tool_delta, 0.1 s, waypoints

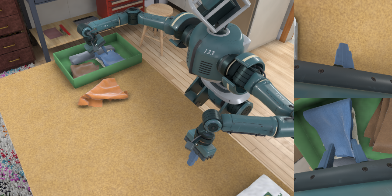R -253 927 1342, 34 91 23, -75 41 -52, 40. L 170 880 583, -24 96 -13, -51 -1 86, 0. Base. Camera 999, 0 69 73, 100 -1 0

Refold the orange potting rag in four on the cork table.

R500501485500500500499 L500500500500500499503 B500500500
